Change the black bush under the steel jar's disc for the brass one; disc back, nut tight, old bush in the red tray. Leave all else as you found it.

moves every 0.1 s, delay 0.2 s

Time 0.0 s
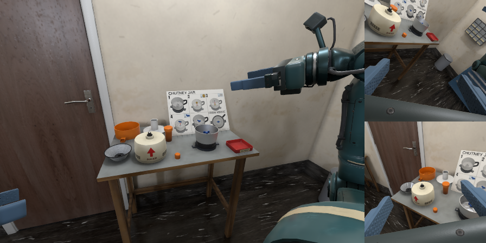C522 R538511349426523564562485577110e600571313 L438551291562526574577462449110e376568188 E466521

hold
E510507
E536525
E569548
E597568
E607576
E597568
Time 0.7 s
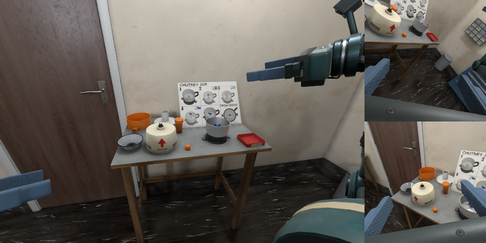C528 R557509341438523575574485566110e613568296 L449548300573526563568462437110e371565209 E475528

E567547
hold
hold
hold
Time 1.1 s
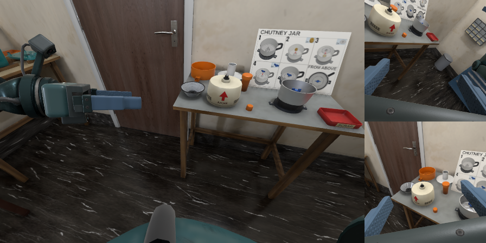C544 R596503314470523593593485533110e631562251 L480542316591526531540462416110e374559260 E497543

hold
hold
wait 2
R500497500 L500497500
R500492500e500492500 L500492500e500492500
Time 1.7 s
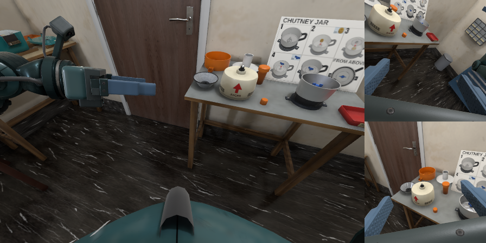C545 R599502311473523594594485531110e631562247 L483542317592526529537462415110e375558264 E499544

R500484500e499485500 L500484500e500484499
R500478500e499479500 L500478500e500477499
R500474500e501474500 L500474500e500475501
R500473500e502472499 L500473500e500476502
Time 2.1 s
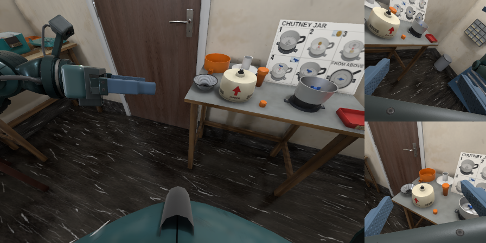C545 R599502311473522594594485531110e631561247 L483542317592526529537462415110e375559264 E499544

R500475500e501475499 L500475500e500478502
R500478500e500478500 L500478500e500479500
R500479500e500479500 L500479500e500478499
R500478500e500478500 L500478500e500478500
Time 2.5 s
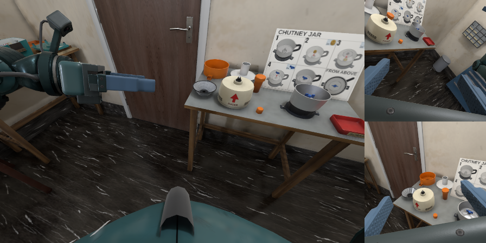C545 R599500311473523594594485531110e632559247 L483540317592526529537462415110e375558265 E499544

R500479500e500479500 L500479500e500478500
R500479500e500479500 L500479500e500479500
R500480500e500480500 L500480500e500479500
R500480500e500480500 L500480500e500480500
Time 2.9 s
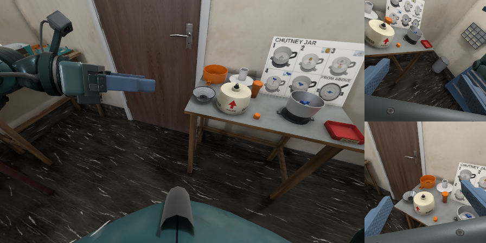C545 R599500311473523594594485531110e632559247 L483540317592526529537462415110e375558265 E499544

R500481500e499481500 L500481500e500481499
R500485500e498486502 L500484500e499481497
R500491500e498492502 L500491500e499486497
L500498500
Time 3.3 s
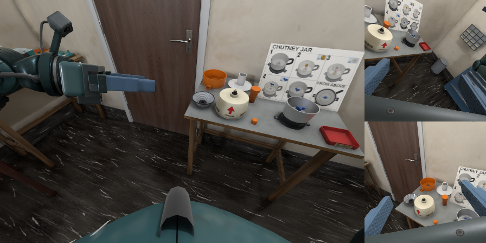C545 R599502311473523594594485531110e631561247 L483541317592526529537462415110e375559265 E499544

hold
hold
hold
hold
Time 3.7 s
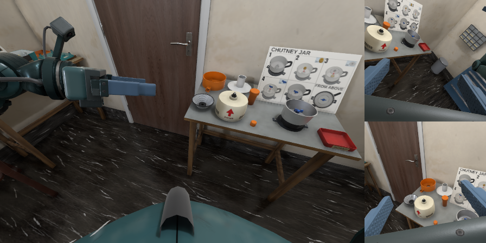C545 R599502311473523594594485531110e631562247 L483542317592526529537462415110e375558264 E499544

hold
B500498500
B501495500
B501492500
B502490500
B502488500
